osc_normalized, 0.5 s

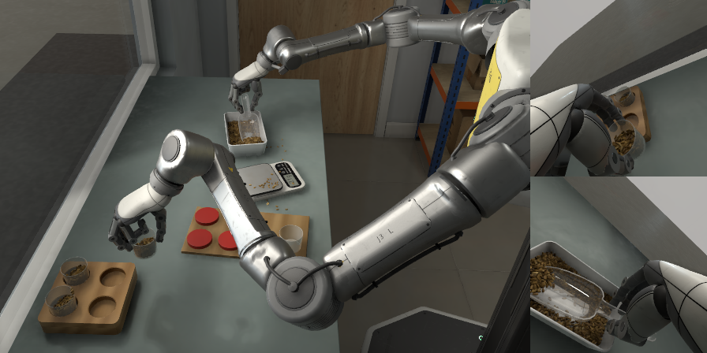R 765 -313 74, 2 -3 -100, 89 46 0, 15, tips 16 35 134, 26 66 135, 7 66 135, -11 47 60. L 718 343 124, 0 0 -100, -77 -64 0, 45, tips 13 -18 134, 26 -80 136, 7 -79 136, -11 -47 60. Base. Camera 210 951 863, 29 -74 -61, -93 -36 0

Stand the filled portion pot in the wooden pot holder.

[0.073, -0.049, 0.048, 0.469, 0.254, -0.009, 0.99, 0.000, 0.006, 0.000, 0.000, 0.000, 0.000, 0.000, 0.000, 0.000, 0.000, 0.000, 0.000, 0.153, 0.666, -0.037, -0.007, 0.004, 0.406, 0.40, 0.000, 0.000, 0.000, 0.000, 0.000, 0.000, 0.000, 0.000, 0.000, 0.000, 0.000, 0.000, 0.000, 0.000, 0.000]
